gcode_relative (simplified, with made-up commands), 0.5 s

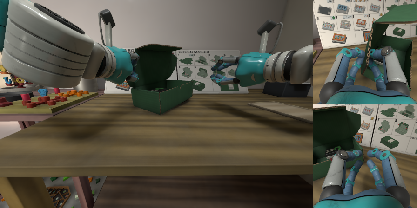R 526 -201 124, 92 39 -8, 23 -67 -71, 19, tips 0 -17 123, 16 0 123, 0 15 123, -17 0 123. L 516 80 133, 98 -19 -8, -8 -72 68, 6, tips 0 11 118, 6 0 117, 0 -9 119, -8 0 118. Base. Head 0 17. Camera 170 0 126, 96 0 -30, 0 -100 0

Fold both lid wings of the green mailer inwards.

T1 G91 G1 X2.8 Y-11.0 Z11.3 A-0.4 B0.3 C17.9 S30.6
T1 M100 (thumb) 0.0 -2.6 -0.2
T1 M100 (index) 3.2 0.0 -0.2
T1 M100 (middle) 0.0 2.9 -0.3
T1 M100 (ring) -2.2 0.0 -0.1
T2 G91 G1 X1.2 Y6.8 Z1.2 A2.9 B1.3 C-19.1 S0.0
